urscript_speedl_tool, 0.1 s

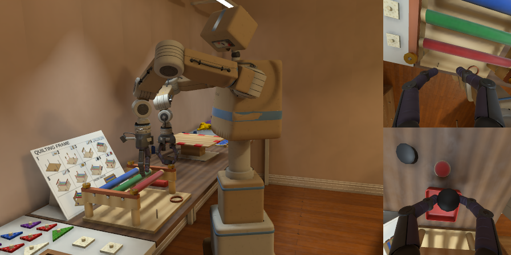R -135 457 1543, 0 100 0, 95 0 -31, 36, tips 0 -24 144, 0 29 146. L -184 365 1116, 0 100 0, 11 0 99, 36, tips 0 27 146, 0 -26 147. Base. Camera 548, -1 18 98, 100 3 0

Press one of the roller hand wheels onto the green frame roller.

speedl(in_tool([0.000, 0.000, 0.000, 0.00, 0.00, 0.00]), a=5) # right
rq_move(212) # right
set_thumb([0.000, 0.000, 0.000]) # right
set_index([0.000, 0.000, 0.000]) # right
speedl(in_tool([0.000, 0.000, 0.000, 0.00, 0.00, 0.00]), a=5) # left
rq_move(181) # left
set_thumb([0.000, 0.000, 0.000]) # left
set_index([0.000, 0.000, 0.000]) # left
set_base([0.061, 0.147, -0.52])
